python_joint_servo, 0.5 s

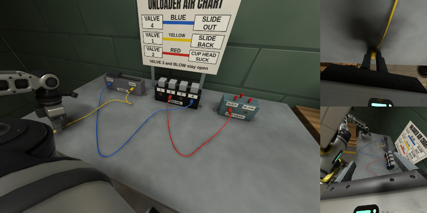R joints 105 42 -41 90 -43 88 -43, 335 -104 482, -7 89 -45, 87 28 41, 110. L joints 67 123 -89 108 92 -86 164, 111 579 14, -29 1 -96, -2 -100 0, 15. Torso joints 364. Base. Head 35 39. Camera 110 49 388, 63 45 -63, 58 -82 0
right.servo_j([1.828, 0.738, -0.710, 1.567, -0.751, 1.544, -0.756])
right.gripper.move(0.110)
left.servo_j([1.176, 2.141, -1.548, 1.879, 1.597, -1.495, 2.859])
left.gripper.move(0.015)
torso.move(0.364)
base.move(0.000, 0.000, 0.000)
head.move(0.616, 0.687)

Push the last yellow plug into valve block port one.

left.servo_j([1.170, 2.163, -1.482, 1.898, 1.608, -1.547, 2.817])
left.gripper.move(0.000)
